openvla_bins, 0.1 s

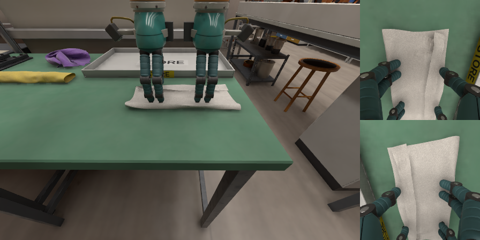R 53 -84 327, 0 73 68, -1 68 -73, 71, tips 0 -45 146, 12 44 147, -12 43 147. L -55 -83 325, 0 74 67, 2 -67 74, 71, tips 0 45 146, 12 -43 147, -12 -43 147. Base. Head 0 43. Camera 184, 0 -73 -68

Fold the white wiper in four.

128 129 129 128 128 128 145 128 128 128 128 128 128 128 128 128 128 129 129 128 128 128 145 128 128 128 128 128 128 128 128 128 128 128 128 128 128
